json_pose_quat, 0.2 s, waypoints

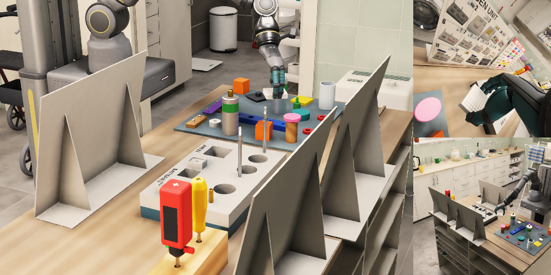R 597 -32 171, 0 0 -100, 55 -84 0, 50, tips 13 8 104, 18 70 105, 3 70 105. Base. Camera 1144 -1468 689, -43 82 -39, 89 46 -1
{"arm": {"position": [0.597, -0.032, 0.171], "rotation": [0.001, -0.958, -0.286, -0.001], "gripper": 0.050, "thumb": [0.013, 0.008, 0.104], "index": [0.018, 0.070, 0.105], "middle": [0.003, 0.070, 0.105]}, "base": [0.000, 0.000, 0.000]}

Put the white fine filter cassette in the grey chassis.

{"arm": {"position": [0.558, -0.135, 0.127], "rotation": [0.001, -0.991, -0.134, -0.002], "gripper": 0.035, "thumb": [0.015, 0.025, 0.102], "index": [0.018, 0.058, 0.104], "middle": [0.004, 0.064, 0.104]}}
